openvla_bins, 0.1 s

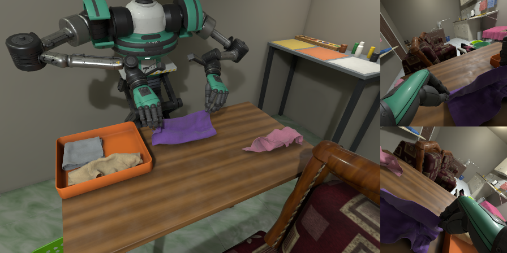R -112 -11 805, 17 88 44, 44 32 -83, 0, tips 15 39 125, 21 50 126, 3 49 126, -13 47 122, -28 49 109. L 69 -67 888, -27 93 24, -45 -34 83, 0, tips 14 -40 126, 21 -48 125, 4 -49 127, -13 -47 122, -28 -49 109. Base. Camera 541, 1 -83 -56

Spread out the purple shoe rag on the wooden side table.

126 129 133 125 129 127 0 128 128 128 128 128 128 128 128 128 128 128 128 128 128 128 126 129 133 124 129 127 1 128 128 128 128 128 128 128 128 128 128 128 128 128 128 128 128 128 128
